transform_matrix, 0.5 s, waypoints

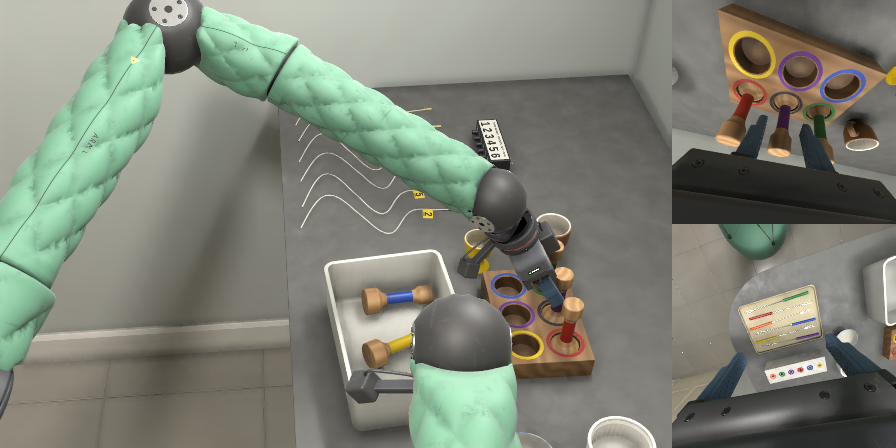R 636 93 299, 0 0 -100, 0 100 0, 110. L 855 559 98, 49 6 -87, -12 99 -1, 46. Camera 528 -444 1131, 1 74 -67, 100 -2 -1
right matrix: -1.000 -0.001 -0.003 0.636 -0.001 1.000 -0.002 0.093 0.003 -0.002 -1.000 0.299; gripper: 0.110
left matrix: -0.861 -0.123 0.493 0.855 -0.110 0.992 0.055 0.559 -0.496 -0.007 -0.868 0.098; gripper: 0.046

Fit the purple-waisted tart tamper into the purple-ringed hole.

right matrix: -1.000 0.000 -0.003 0.635 0.000 1.000 -0.003 0.093 0.003 -0.003 -1.000 0.299
left matrix: -0.859 -0.123 0.497 0.871 -0.110 0.992 0.055 0.561 -0.500 -0.007 -0.866 0.064
